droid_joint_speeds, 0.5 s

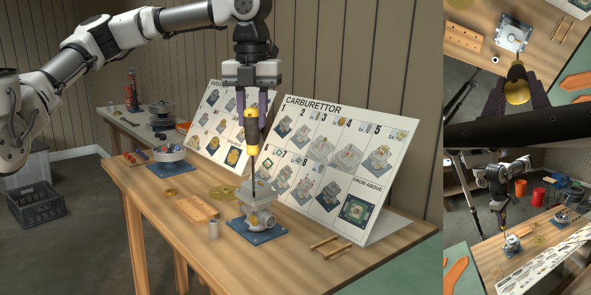R joints -52 112 78 102 66 96 -97, 710 -30 282, 1 0 -100, 68 -73 0, 31. Torso joints 646. Base. Camera 341 -644 462, 41 85 -32, 90 -44 -3

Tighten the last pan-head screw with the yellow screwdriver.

[-0.01, 0.03, 0.05, 0.01, -0.02, -0.06, -0.54, 0.80, -0.001, 0.000, 0.000, 0.000]
